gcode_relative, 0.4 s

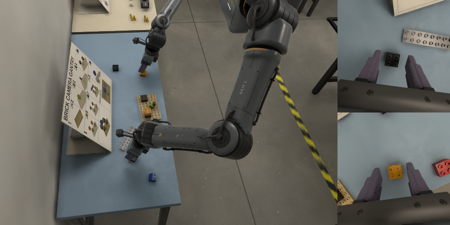R 359 -199 62, 32 -9 -94, -28 -96 0, 49. L 432 292 62, 30 -16 -94, -46 -89 0, 49. Base. Camera 414 840 1127, -12 -57 -82, -99 11 7

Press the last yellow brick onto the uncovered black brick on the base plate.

T1 G91 G1 X0.3 Y-0.1 Z-26.3
